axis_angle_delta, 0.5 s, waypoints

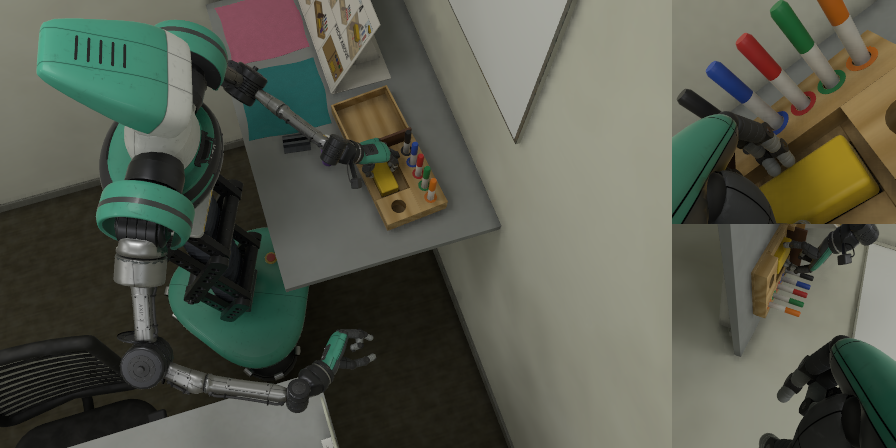R 493 -355 174, 88 22 -42, -24 97 1, 17, tips 15 24 124, 15 69 126, 6 44 74, -10 40 66, -21 39 59. L 477 179 51, 12 7 -99, -88 -46 -14, 46, tips 15 -16 124, 24 -77 125, 6 -77 125, -10 -43 56, -22 -42 51. Base. Camera 523 -734 1761, -8 39 -92, 99 11 -4

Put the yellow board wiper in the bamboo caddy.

right position: 0.0 0.0 -0.1; rotation: -0.86 -0.42 0.29 0.4; gripper: 1.7; thumb: 0.0 0.0 0.0; index: 0.0 0.0 0.0; middle: 0.0 -0.1 0.0; ring: 0.0 0.0 0.0; little: 0.0 -0.1 -0.1
left position: 0.1 0.0 -0.4; rotation: -0.92 0.32 -0.25 0.2; gripper: 3.1; thumb: 0.2 -2.9 -0.7; index: -0.2 1.6 -0.3; middle: 0.0 1.5 -0.4; ring: 0.0 0.0 0.0; little: 0.0 0.0 0.0
base: 0.0 0.0 0.0
